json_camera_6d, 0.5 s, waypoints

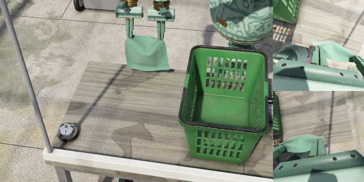R -30 -246 1819, -1 95 32, -98 -7 16, 2. L 104 -233 1796, 1 89 45, -98 -7 17, 2. Camera 1301, -5 -72 -70
{"right": {"position": [-0.030, -0.246, 1.819], "rotation": [-0.173, 0.312, -0.934, -0.985, -0.067, 0.160], "gripper": 0.002}, "left": {"position": [0.104, -0.233, 1.796], "rotation": [-0.184, 0.443, -0.878, -0.983, -0.074, 0.169], "gripper": 0.002}}

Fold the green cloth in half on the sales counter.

{"right": {"position": [-0.028, -0.274, 1.814], "rotation": [-0.168, 0.316, -0.934, -0.986, -0.066, 0.155], "gripper": 0.004}, "left": {"position": [0.106, -0.261, 1.791], "rotation": [-0.184, 0.443, -0.877, -0.983, -0.072, 0.170], "gripper": 0.004}}
